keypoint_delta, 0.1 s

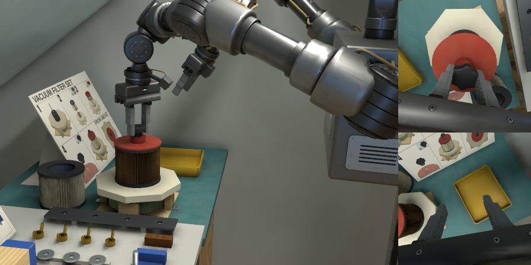R -40 300 1418, -50 84 21, 39 0 92, 62. L -143 362 1193, 0 100 0, -70 0 -71, 35. Base. Camera 575, 1 29 96, 100 -4 0

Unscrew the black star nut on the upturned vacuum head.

R499500500 L498500500528500496474500505 B500500500
